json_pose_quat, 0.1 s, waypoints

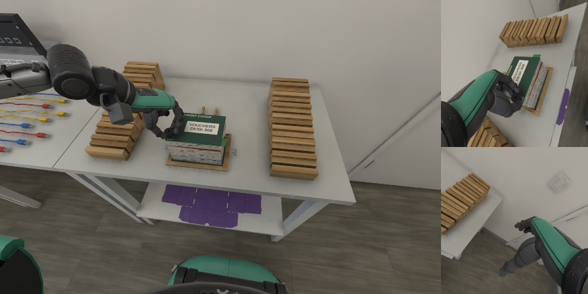R 404 -404 258, 1 1 -100, 100 0 1, 96, tips 15 -12 123, 21 106 124, 4 106 125, -13 107 122, -28 104 102. L 425 189 125, -1 1 -100, -76 64 2, 17, tips 15 -30 124, 24 -62 125, 6 -64 125, -10 -42 56, -22 -42 51. Base. Head 8 45. Camera 143 11 465, 59 10 -80, 14 -99 -2
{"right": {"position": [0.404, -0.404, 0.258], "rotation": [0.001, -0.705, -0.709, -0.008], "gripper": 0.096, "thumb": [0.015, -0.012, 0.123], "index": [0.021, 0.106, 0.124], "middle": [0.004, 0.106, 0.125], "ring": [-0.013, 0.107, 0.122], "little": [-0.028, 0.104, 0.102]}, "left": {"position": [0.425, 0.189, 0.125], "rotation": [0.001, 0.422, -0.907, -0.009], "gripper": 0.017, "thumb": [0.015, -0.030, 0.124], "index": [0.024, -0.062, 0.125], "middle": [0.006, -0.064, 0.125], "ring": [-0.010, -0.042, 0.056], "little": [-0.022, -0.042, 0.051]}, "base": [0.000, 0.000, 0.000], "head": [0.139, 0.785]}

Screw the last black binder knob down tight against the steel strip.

{"left": {"position": [0.427, 0.190, 0.125], "rotation": [0.003, 0.235, -0.972, -0.005], "gripper": 0.003, "thumb": [0.014, -0.048, 0.118], "index": [0.022, -0.055, 0.122], "middle": [0.006, -0.054, 0.121], "ring": [-0.011, -0.043, 0.056], "little": [-0.021, -0.042, 0.051]}, "base": [0.001, 0.000, 0.000], "head": [0.140, 0.784]}
